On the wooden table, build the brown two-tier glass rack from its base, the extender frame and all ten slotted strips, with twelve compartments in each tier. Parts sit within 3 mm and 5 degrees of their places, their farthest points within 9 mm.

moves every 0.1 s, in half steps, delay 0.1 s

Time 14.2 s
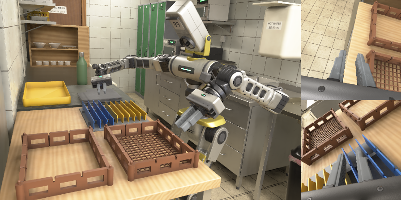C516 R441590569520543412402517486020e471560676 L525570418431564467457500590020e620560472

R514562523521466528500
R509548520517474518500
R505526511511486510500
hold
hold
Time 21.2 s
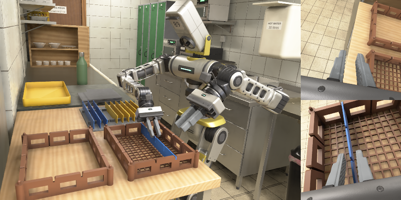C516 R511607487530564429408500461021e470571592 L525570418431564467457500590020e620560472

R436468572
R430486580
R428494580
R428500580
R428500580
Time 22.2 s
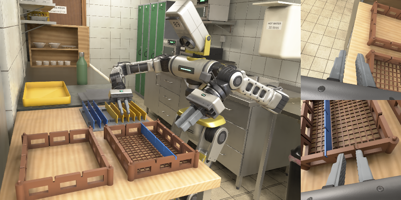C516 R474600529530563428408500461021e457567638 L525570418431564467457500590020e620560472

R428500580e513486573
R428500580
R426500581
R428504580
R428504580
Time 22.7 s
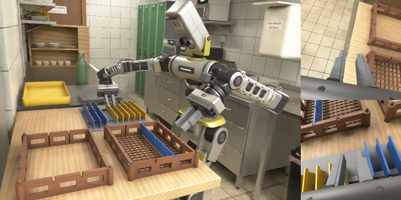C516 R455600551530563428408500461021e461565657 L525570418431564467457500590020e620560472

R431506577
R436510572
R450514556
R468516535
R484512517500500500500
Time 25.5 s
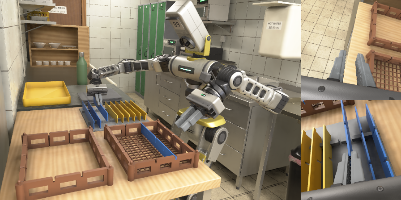C516 R438603569530563428408500461004e465565666 L525570418431564467457500590020e620560472

R553466416
R557486407
R558496405
R558498405
R561498406
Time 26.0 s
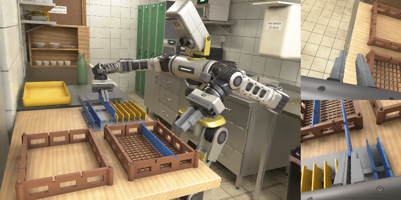C516 R451595548531563429408500461004e460564654 L525570418431564467457500590020e620560472

R561500406e485498423
R558500405
R556500405
R559500407
R559498407
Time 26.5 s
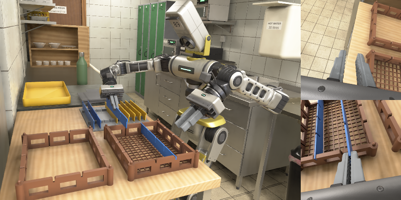C516 R467595522531563429408500460004e456565633 L525570418431564467457500590020e620560472

R559500407
R558498405
R559500407
R559500407
R555504409
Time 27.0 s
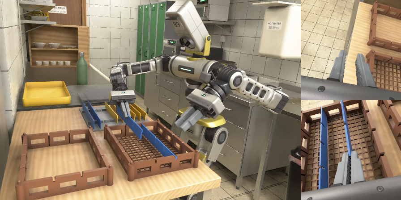C516 R483595496531563429408500460004e460564607 L525570418431564467457500590020e620560472

R551512417
R537518437
R522520464
R509518485
hold
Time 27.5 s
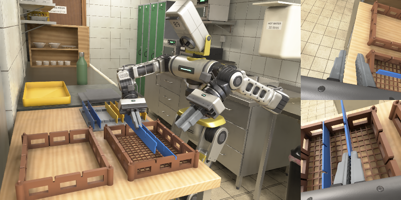C516 R494598477531563428408500460004e470565588 L525570418431564467457500590020e620560472

hold
hold
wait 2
R498498499
hold
hold
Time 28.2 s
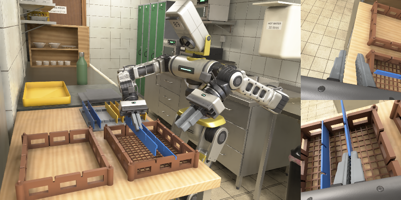C516 R494599477531563428408500461004e470565588 L525570418431564467457500590020e620560472

hold
R500508500
R500518500
R500532500
R500540500
R499546502
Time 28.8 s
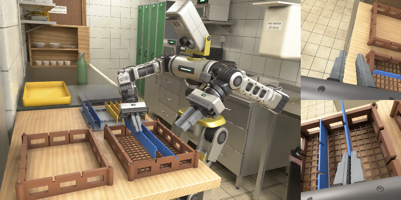C516 R494602477531563428408500461004e471567588 L525570418431564467457500590020e620560472

R500544500
R500538500
R500528500
R500514500
R500504500
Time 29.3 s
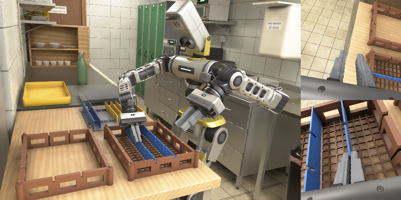C516 R494613477531563428408500461004e473573588 L525570418431564467457500590020e620560472

hold
hold
R500502500500500500517
hold
hold
hold
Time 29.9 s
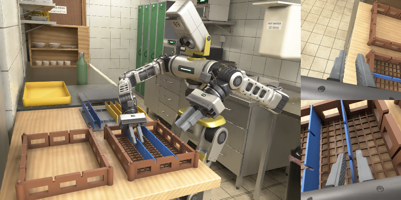C516 R494614477531563428408500461021e473573588 L525570418431564467457500590020e620560472

R500488500
R500468500
R493444506 L496502509
R486422516500502500500 L488504526500502500500
R469418533500508500500e463446532 L476508550500506500500
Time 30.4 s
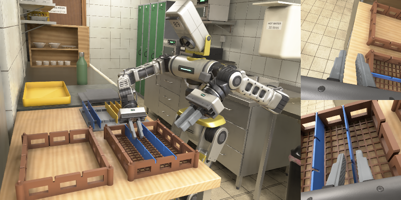C516 R493605478530563428408500461021e471570589 L524570419431564468458500591020e620560472

R453428551500514500500 L463512573500510500500
R439446567502520500500 L453514590500518500500
R431460576502522500500 L449514600500526500500
R427472578500524500500 L450516602500532500500
R426480581500524500500 L450516604500534500500
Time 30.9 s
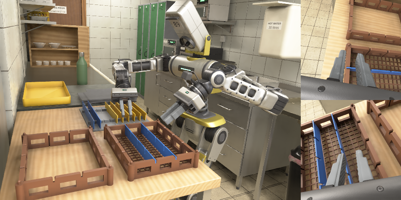C516 R479589494518563424403500476021e460558604 L513573441426564479472500596020e619561472

R424482581501524498500 L450516604500534498500
R424484581501524498500 L450516604500534498500
R424484581500524500500 L450516602500534500500
R426484581500524502500e496484582 L450516604500534500500
R426484581502524500500e501486578 L452514603502532500500
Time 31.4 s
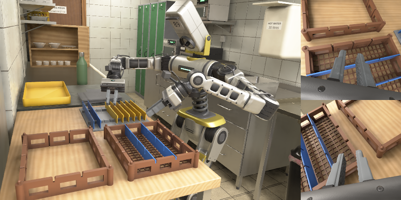C516 R459585516501563422400500499021e455555629 L500578469424565502504501600020e611566471

R424486581502524500500e506488579 L452514603500532500500
R424486581500524500500e509488576 L452516603500534500500
R424484583500524500500 L452516603500534500500e433520503
R424484583502526500500 L453514601500534500500
R424484583502526500500 L454514603500534500500
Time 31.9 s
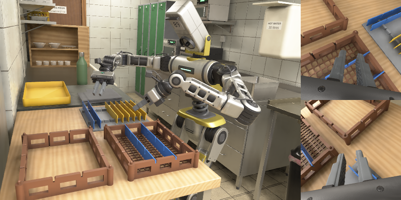C516 R439580539484563424402500522021e457551650 L487582497428565525534501594020e595572471

R424486583502524500500 L456518602500532498500
R424484583500524500500 L455516600500532500500
R424484583500524500500 L455514600500534500500
R426486583500524500500 L455516600502534500500
R424484583500526500500 L455516600500532500500
